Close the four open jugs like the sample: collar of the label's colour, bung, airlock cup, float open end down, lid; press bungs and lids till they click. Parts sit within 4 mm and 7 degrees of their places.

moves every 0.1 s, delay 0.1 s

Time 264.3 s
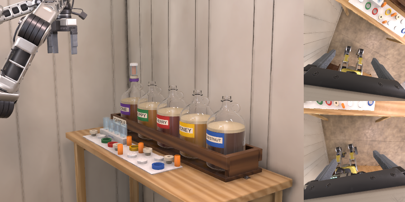C511 R417526636500600500574500433110e409503572 L378529704501600500574499432110e313501687

hold
R500498500 L500498500
R500494500e500494500 L500494500e500494500
R500488500e500487500 L500489500e499487500
R500483500e500482499 L500483500e499481500
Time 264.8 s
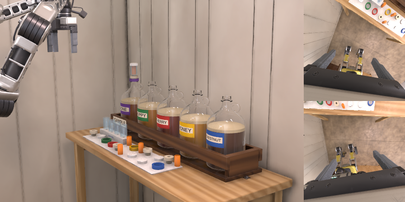C511 R418523636500600500574500433110e408500572 L378526704501600500574499432110e313499687

R500478500e500479500 L500478500e501480500
R500474500e499478502 L500473500e503480499
R500475500e499478502 L500475500e503480499
R500478500e499479501 L500478500e501480500
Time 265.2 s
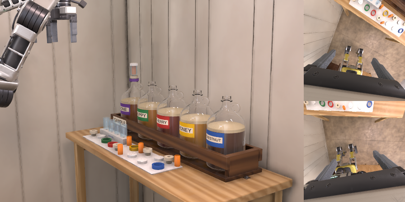C511 R418514636500600500574500433110e408493573 L377517704501600500574499432110e314492687

R500480500e500480500 L500480500e500480500
R500481500e500480499 L500481500e499480500
R500481500e500480499 L500481500e500480500
R500480500e500480500 L500480500e500480500
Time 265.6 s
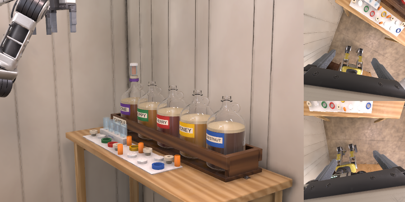C511 R418505636500600500574500433110e408484573 L377508704501600500574500432110e314483687

R500481500e501480500 L500481500e500480500
R500481500e501480500 L500481500e500480500
R500481500e500480500 L500480500e500480500
R500479500e500480500 L500479500e500480500
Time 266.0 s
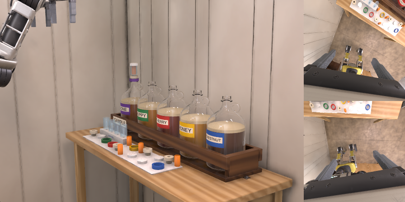C511 R418495636500600500574500433110e408473573 L377498704501600500574499432110e314472687

R500479500e500480500 L500480500e500480500
R500481500e500480500 L500481500e500480500
R500482500e500480499 L500481500e500480500
R500482500e501480499 L500481500e499480501
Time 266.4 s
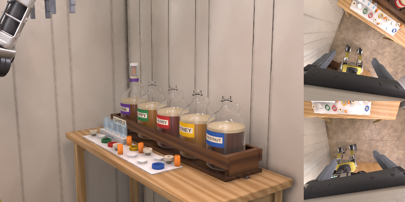C511 R417487636500600500574500433110e408467573 L377490704501600500574500432110e314466687

R500485500e502481498 L500485500e497479501
R500490500e502487498 L500491500e497484501
hold
hold
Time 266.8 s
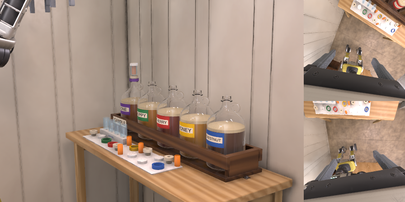C511 R417482636500600500574500433110e409459572 L377485704501600500574500432110e313457687

hold
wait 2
R501500499
R505502496500503500500
R511504490500507499500
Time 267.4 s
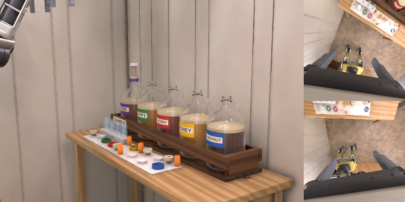C511 R418482636500600500574500433110e409459572 L377485704501600500574499432110e313457687

R519508484500510498500
R526512477499514498500
R530517470499517498500
R533523465499520499500
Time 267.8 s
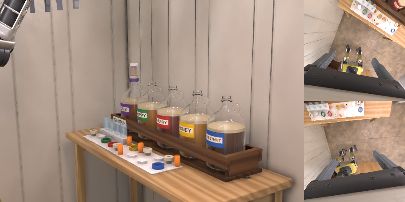C511 R425486629502600499563498422110e411462566 L377485704501600500574499432110e313457687

R535529461498522499500
R534537458498523499500
R531545458497523500500e509531466
R526553459496522501500e510535469
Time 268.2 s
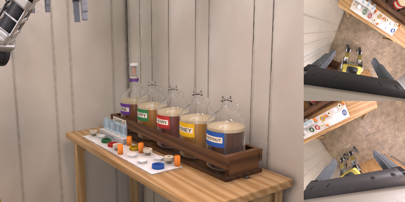C511 R440498613503600497535496406110e415472552 L377485704501600500574499432110e313457687

R520559464496520502500e511540472
R513564472496518503500e512545476
R505568481496515503500e513550481
R498569491496511502500e514552488
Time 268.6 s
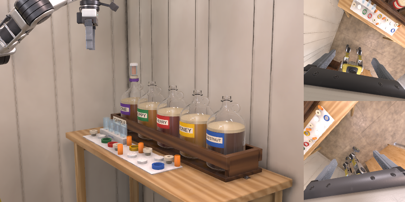C511 R449524597498600491505491400110e420490540 L377485704501600500574499432110e313457687

R491567501497507502500e513552494
R484562510498504501500e512550500
R479556519500502500500e512549507
R475549525501500499500e512547512
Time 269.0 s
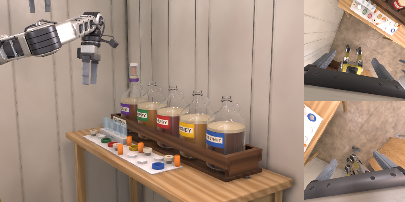C511 R446554597493599487493487401110e426513537 L378485704501600500574499432110e313457687

R472542529502498499500e511543517
R471533532504496498500e509537518
R471526530505495498500e507531520
R472519528505495498500e506526519
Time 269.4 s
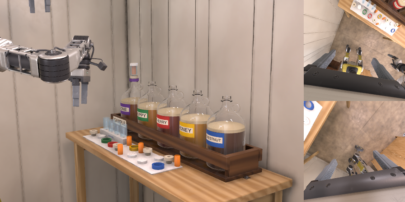C511 R434573609496599490495490401110e430532544 L378485704501600500574500432110e313457687

R475514525505496498500e505522519
R479510521505496499500e504516516
R483506516504497499500e503511512
R489503510503498499500
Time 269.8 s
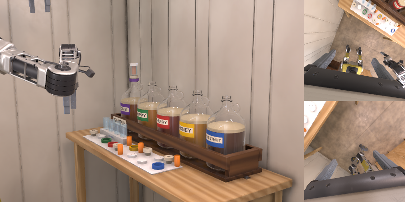C511 R423580620499600497501497400110e433542552 L377485704501600500574499432110e313457687

R494502505
hold
hold
hold
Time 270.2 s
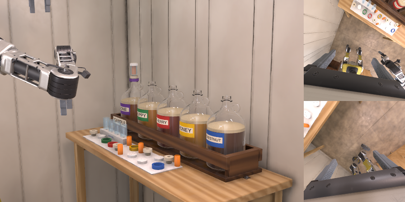C511 R420581623500600500503500400110e433544555 L377485704501600500574499432110e313457687

B504500500
B512500501
B522500501
B531500502
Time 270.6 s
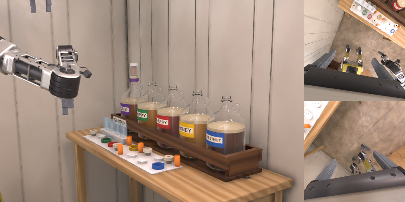C511 R422580625500600500503500400110e435544556 L379484706501600500574499433110e314457689

B540500502
B547500503
B554500503
B560500503
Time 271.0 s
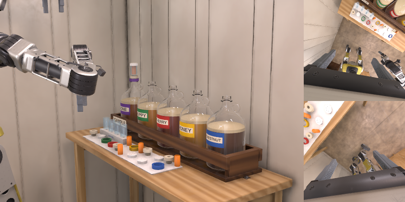C511 R434580640500600500504500400110e446544569 L391485720501600500574499433110e325457701

B564500503
B566501504
B567501504
B567500504
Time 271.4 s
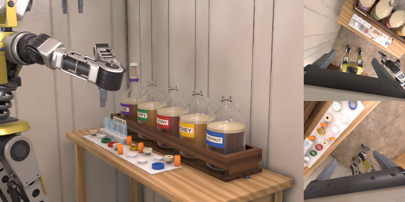C511 R453581662500600500505500400110e465544591 L409485742501600500575499434110e342457722

B566500504
B563500504
B558500503
B552500503
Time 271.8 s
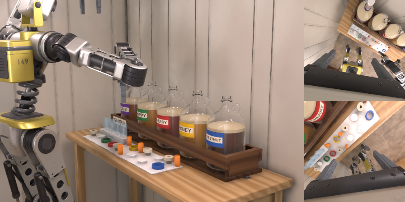C511 R471581685500600500506500400110e485544615 L427485765501600500576499435110e360457744

B546500503
B539500502
B530500501
B520500501
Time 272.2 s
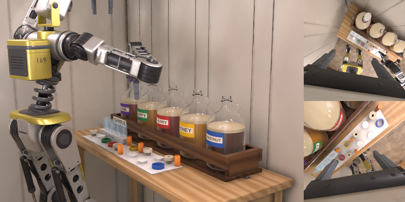C511 R484581701500600500507500400110e498544631 L438485780501600500576499435110e373457760

B510500501
hold
hold
hold
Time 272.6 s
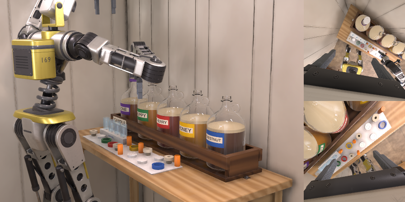C511 R486581704500600500507500400110e502544636 L440485783501600500576499435110e376457764

hold
hold
R494504507500498500500e502504509 L495500504
R488510515500496499460e504508519 L490500508e490502512
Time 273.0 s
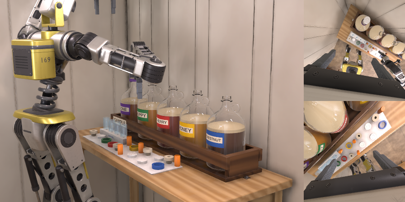C511 R486581704500600500507500400110e502544636 L440485783501600500576500435110e376457764

R482516523500494499460e505511528 L484500514e485505519
R477522528500493499471e505512535 L480501517e483504517
R473527529501493499500e500519538 L482500514e485501511
R472531529501492499500e494526537 L487499510
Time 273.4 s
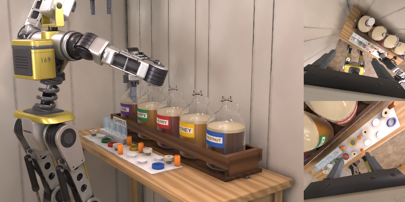C511 R477589714502600500517499401066e504549648 L433485789501600500576499435110e370458770

R472534527501492499500e489527535 L494499505
R472535526501491498500
R472535525501491498500 L500500500
R473536525501491499500
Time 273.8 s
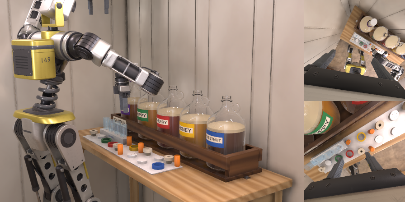C511 R465604726504600501529499404066e500560663 L431485791501600500576499435110e367458772

R473537525501491499500
R473537524501491499500
R473537523501492499500
R474537523501492499500
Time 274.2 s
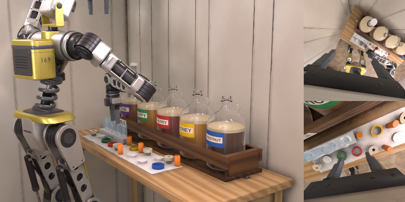C511 R453620737506600502542499409066e492570676 L431485791501600500576500435110e367458772

R475535523501492499500
R477533521501493499500
R481526517501494499500
R487518512501496500500
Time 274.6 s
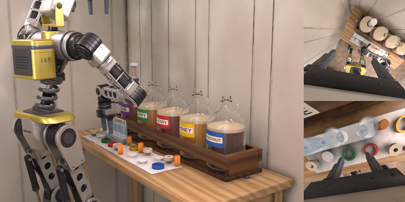C511 R442636747507600503552499415066e482576686 L431485791501600500576500435110e367458771

R493509507501498500500
R498503502501499500500
hold
hold
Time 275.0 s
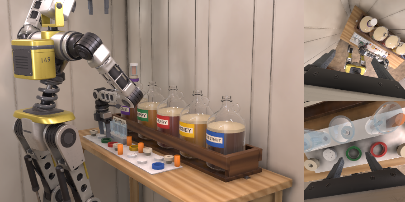C511 R440639749508600505555500416066e478578689 L431485791501600500576499435110e367458772

R502510502
R502520503
R501519502
R501512501
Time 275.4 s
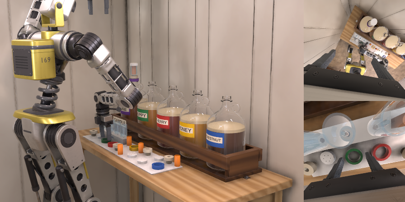C511 R440645750508600504555500416066e477579688 L431485791501600500576499435110e367458772

R501506500
hold
R500500500
hold
R500500500500500500475
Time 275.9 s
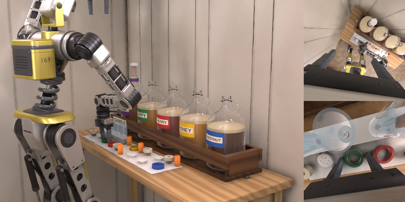C511 R441647750508600505555500416066e476579688 L431485791501600500576499435110e367458772

hold
hold
hold
R500498500
R499489500
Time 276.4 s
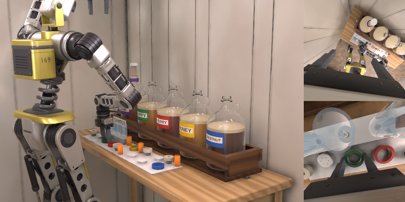C511 R441647750508600505555500416051e476579688 L431485791501600500576499435110e367458772

R498478499
R498465496500499500500
R499455495500498500500
R502449496500497500500e514486505
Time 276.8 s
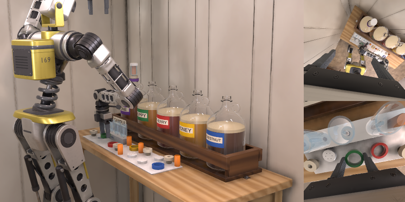C511 R440638749507600505555500417051e478578688 L431485791501600500576499435110e367458772

R506447498499497500500e515483509
R512447501499496500500
R516447503499496500500e519475511
R520448504499496500500e528461513
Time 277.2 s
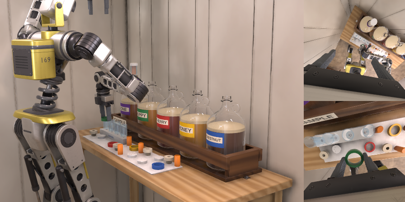C511 R443615748507600506559500419051e484571691 L431485791501600500576499435110e367458772

R524450505500495500500e531451512
R527453507500495500500e530446507
R529454509499495500500e526443504
R533456510499496500500e521449498
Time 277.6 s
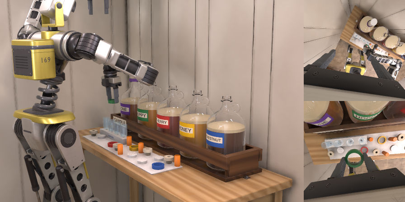C511 R453593751507600506565500424051e497551695 L431485791501600500576499435110e367458772

R536459511500496501500
R539463512500495501500
R542467513500495500500
R545472514500496499500
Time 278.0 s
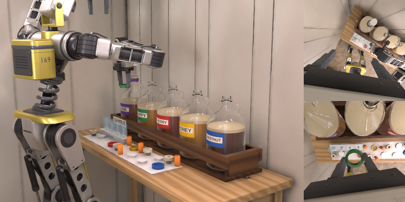C511 R468574755505600506570501429051e504535693 L431485791501600500576499435110e367458772

R548478514500496499500
R549487514500496499500
R546494514501497499500
R537501511501497499500
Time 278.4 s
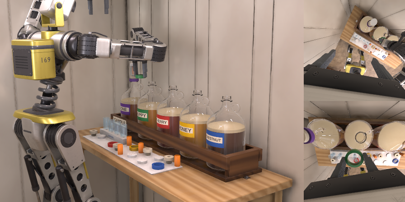C511 R489565761505600506575500433051e506528691 L431485791501600500576499435110e367458772

R526504508500497500500
R514504504
hold
hold
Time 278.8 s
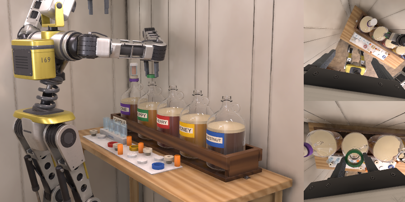C511 R501565765505600506577501436051e505528692 L431485791501600500576499435110e367458772

hold
hold
hold
R500509500
R500517500
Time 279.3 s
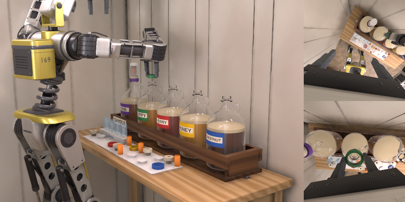C511 R501566765505600506577500436051e505528691 L431485791501600500576499435110e367458772

R500518500
R500514500e501502496
R500511500e501500497
R500509500e500503499
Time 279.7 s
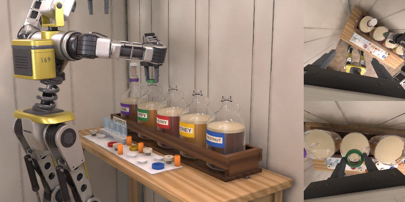C511 R501573765505600506577500436051e506530690 L431485791501600500576499435110e367458772

R500506500
hold
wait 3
R499501500
hold
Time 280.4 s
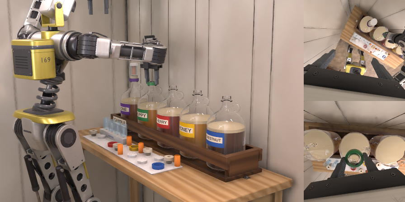C511 R501575765505600507577500436051e505531690 L431485791501600500576499435110e367458772

R500501500500500500500
R500501500
hold
R500501500500500500515
hold
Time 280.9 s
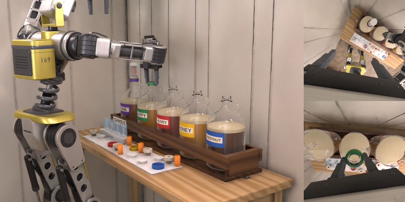C511 R501575765505600507577500436051e505531690 L431485791501600500576499435110e367458772

hold
hold
R500498500
R499491498
R495485495
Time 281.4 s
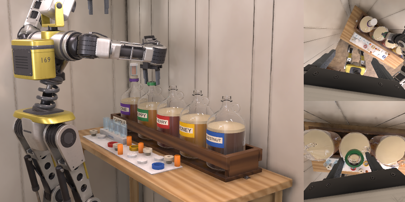C511 R501575765505600507577500436066e505531690 L431485791501600500576499435110e367458772

R484488483
R473497472
R467511467499500501500
R465522469
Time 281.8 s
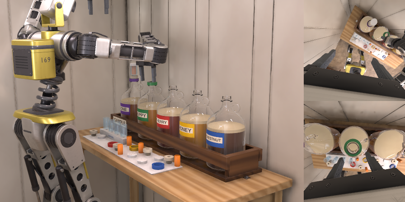C511 R494571758506600507577500436066e507531685 L431485791501600500576499435110e367458772

R466531474498500501500
R468537477
R470540480498500502500
R471542483e496519494
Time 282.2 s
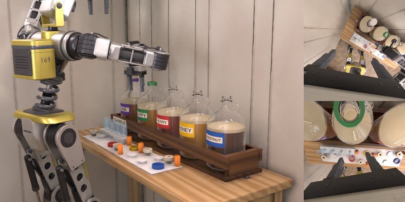C511 R479583746505600505577500436066e508538679 L431485791501600500576499435110e367458772

R472544485499500501500e495519496
R474545486499500501500
R475545488499500502500
R476546489499500502500
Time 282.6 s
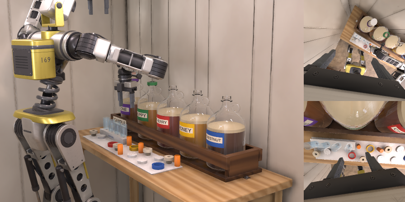C511 R467602739503600503577500436066e505547677 L431485791501600500576499435110e367458772

R477547490498500501500
R479547491
R480545492
R482542492500500501500e488518501
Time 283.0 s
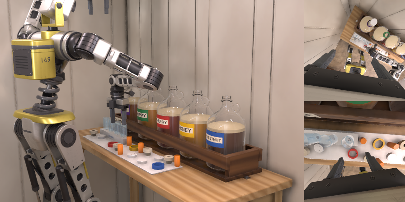C511 R457623735501600501577500436066e500558677 L431485791501600500576499435110e367458772

R487534494
R491525496499500501500
R495513498
hold
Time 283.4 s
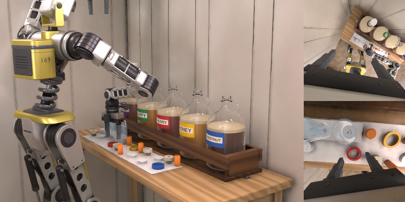C511 R451639732500600500577500436066e495565678 L431485791501600500576499435110e367458772

hold
hold
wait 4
R500510500
R500520500
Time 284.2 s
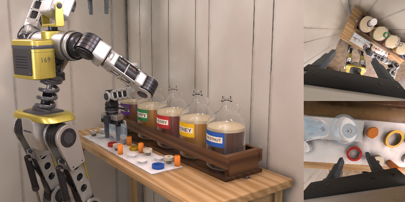C511 R451640732500600500577500436066e494566678 L431485791501600500576499435110e367458772

R500519500
R500512500
R500506500
R500502500
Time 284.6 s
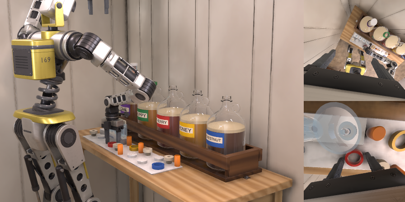C511 R451647732500600499577500436066e492568678 L431485791501600500576499435110e367458772

hold
hold
R500500500500500500475
hold
hold
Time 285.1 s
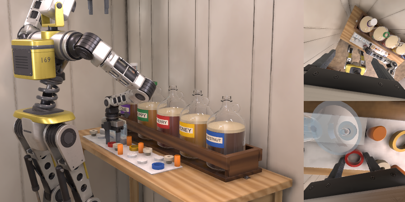C511 R451647732500600500577500436052e492569678 L431485791501600500576499435110e367458772

hold
R500495500
R500485499
R503473497
